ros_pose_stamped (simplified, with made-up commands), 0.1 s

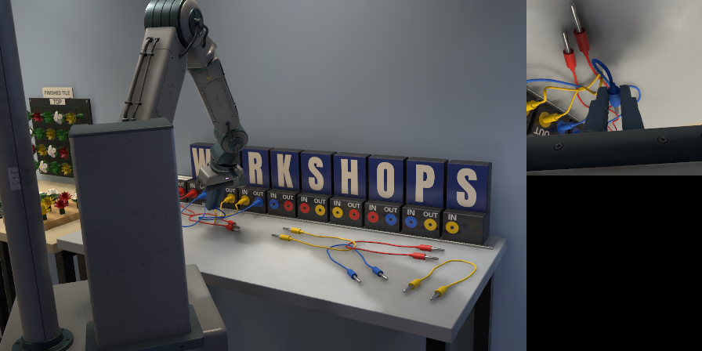R 505 -230 956, 44 18 -88, -39 92 0, 13. Base. Camera -927 18 1371, 94 -26 -23, -28 -96 -5
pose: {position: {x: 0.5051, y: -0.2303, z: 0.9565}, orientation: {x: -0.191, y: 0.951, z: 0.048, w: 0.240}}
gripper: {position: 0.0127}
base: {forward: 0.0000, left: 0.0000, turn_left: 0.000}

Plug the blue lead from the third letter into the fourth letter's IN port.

pose: {position: {x: 0.5008, y: -0.2679, z: 0.9537}, orientation: {x: -0.013, y: 0.970, z: 0.003, w: 0.245}}
gripper: {position: 0.0000}
base: {forward: 0.0001, left: 0.0000, turn_left: 0.000}
